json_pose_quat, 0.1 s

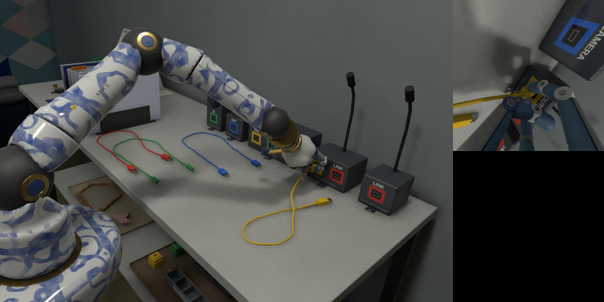R 751 -129 50, 73 -2 -69, 69 0 73, 20, tips 0 28 102, 13 1 144, -13 1 144. Base. Camera -19 -616 513, 60 67 -44, 75 -65 4
{"arm": {"position": [0.751, -0.129, 0.050], "rotation": [0.285, 0.652, 0.646, 0.275], "gripper": 0.020, "thumb": [0.000, 0.028, 0.102], "index": [0.013, 0.001, 0.144], "middle": [-0.013, 0.001, 0.144]}, "base": [0.000, 0.000, 0.000]}

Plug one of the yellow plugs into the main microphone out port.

{"arm": {"position": [0.749, -0.129, 0.050], "rotation": [0.284, 0.653, 0.646, 0.275], "gripper": 0.006, "index": [0.002, 0.001, 0.138], "middle": [-0.003, 0.001, 0.137]}}
